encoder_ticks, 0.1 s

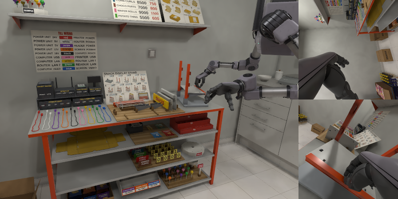R joints -2 43 93 63 -56 -34, 460 -457 147, 3 2 -100, 87 49 3, 0, tips 15 42 122, 21 55 124, 5 55 124, -11 40 65, -27 38 59. L joints -48 11 128 -70 -54 31, 235 435 275, 5 86 -51, -98 -6 -21, 96, tips 15 12 123, 26 -105 124, 5 -106 125, -16 -106 122, -40 -102 103. Torso joints 637. Base. Camera 200 1359 555, 37 -88 -29, -92 -39 2
2020,2532,3102,2768,1414,1659,0,15,42,122,21,55,124,5,55,124,-11,40,65,-27,38,59,1504,2174,3503,1255,1428,2402,96,15,12,123,26,-105,124,5,-106,125,-16,-106,122,-40,-102,103,637,0,0,2048

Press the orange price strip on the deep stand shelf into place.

2024,2524,3092,2766,1416,1648,0,16,49,120,21,51,123,5,51,122,-11,40,63,-27,38,58,1503,2175,3503,1255,1428,2403,96,15,12,123,26,-105,124,5,-106,125,-16,-106,122,-40,-102,103,637,0,0,2048
